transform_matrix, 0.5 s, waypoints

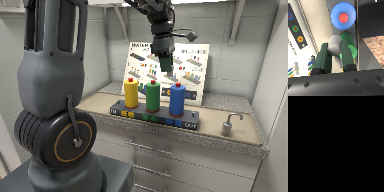R 461 -124 212, 1 -17 -98, -100 0 -1, 21. Camera -133 -261 364, 85 33 -40, 36 -93 -2
matrix: 0.002 -1.000 0.006 0.461 -0.985 -0.003 -0.174 -0.124 0.174 -0.006 -0.985 0.212; gripper: 0.021

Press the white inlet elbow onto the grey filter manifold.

matrix: 0.001 -1.000 0.005 0.441 -0.986 -0.002 -0.169 0.071 0.169 -0.005 -0.986 0.208; gripper: 0.000
